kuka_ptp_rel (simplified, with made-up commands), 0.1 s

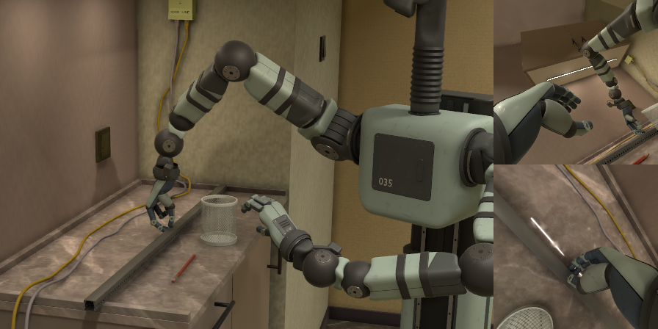R joints 133 23 -62 104 -34 -23 19, 302 -534 37, -26 46 -85, 42 -74 -52, 5, tips 15 39 100, 20 57 106, 5 57 105, -8 34 55. L joints 62 22 88 94 -21 -30 -96, 399 -167 154, -21 -94 -25, -16 29 -94, 36, tips 12 -15 104, 17 -64 105, 3 -63 106, -10 -64 102. Torso joints 698. Camera 1569 872 609, -72 -66 -22, -68 73 2

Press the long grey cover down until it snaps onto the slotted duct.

R: PTP_REL {A1 0.18, A2 -2.69, A3 -0.22, A4 3.89, A5 1.25, A6 4.98, A7 -0.67}
R: GRIP(23.7)
R: SET_thumb({thumb_x -1.1, thumb_y -8.4, thumb_z 2.3})
L: GRIP(36.5)
